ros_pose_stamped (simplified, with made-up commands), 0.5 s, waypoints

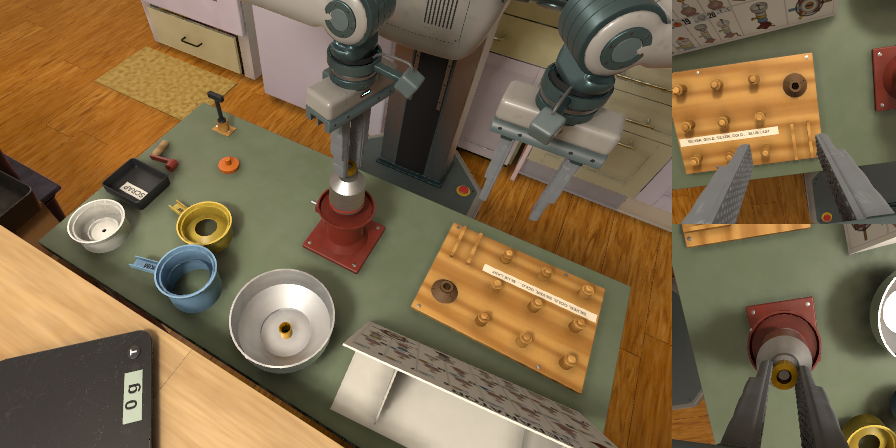R 540 59 211, 0 0 -100, 96 -29 0, 24. L 511 311 246, 0 0 -100, 1 -100 0, 63. Base. Camera 970 275 716, -51 -28 -82, -50 87 2
right_pose: {position: {x: 0.5400, y: 0.0592, z: 0.2112}, orientation: {x: 0.804, y: 0.595, z: 0.001, w: 0.000}}
right_gripper: {position: 0.0238}
left_pose: {position: {x: 0.5115, y: 0.3107, z: 0.2462}, orientation: {x: -1.000, y: -0.003, z: 0.000, w: 0.002}}
left_gripper: {position: 0.0626}
base: {forward: 0.0000, left: 0.0000, turn_left: 0.000}

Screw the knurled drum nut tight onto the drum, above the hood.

right_pose: {position: {x: 0.5403, y: 0.0592, z: 0.2093}, orientation: {x: 0.939, y: 0.345, z: 0.001, w: 0.001}}
right_gripper: {position: 0.0195}
left_pose: {position: {x: 0.5113, y: 0.3107, z: 0.2462}, orientation: {x: -1.000, y: -0.003, z: -0.001, w: 0.002}}
base: {forward: 0.0000, left: 0.0001, turn_left: 0.000}
